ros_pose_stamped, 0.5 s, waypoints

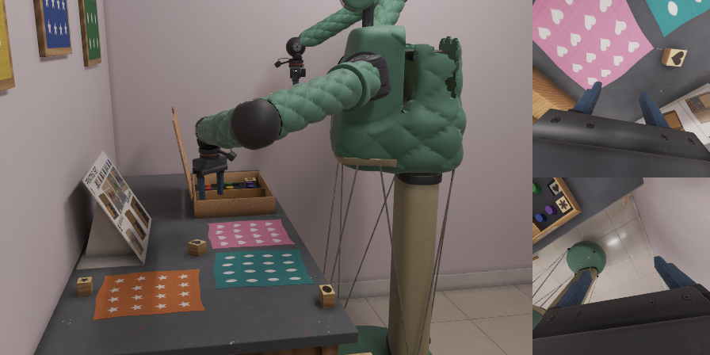R 321 -586 393, 0 0 -100, 0 -100 0, 110. L 562 244 152, 0 0 -100, 61 79 -1, 67. Base. Camera 223 1929 635, 9 -97 -24, -100 -9 -1
right_pose: {position: {x: 0.3213, y: -0.5859, z: 0.3930}, orientation: {x: -1.000, y: 0.000, z: 0.000, w: 0.001}}
right_gripper: {position: 0.1100}
left_pose: {position: {x: 0.5625, y: 0.2442, z: 0.1519}, orientation: {x: -0.320, y: -0.947, z: 0.003, w: 0.000}}
left_gripper: {position: 0.0669}
base: {forward: 0.0000, left: 0.0000, turn_left: 0.000}

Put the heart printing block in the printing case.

right_pose: {position: {x: 0.3213, y: -0.5850, z: 0.3935}, orientation: {x: -1.000, y: 0.000, z: 0.000, w: 0.001}}
left_pose: {position: {x: 0.5826, y: 0.3879, z: 0.1195}, orientation: {x: -0.252, y: -0.968, z: 0.001, w: -0.002}}
left_gripper: {position: 0.0699}
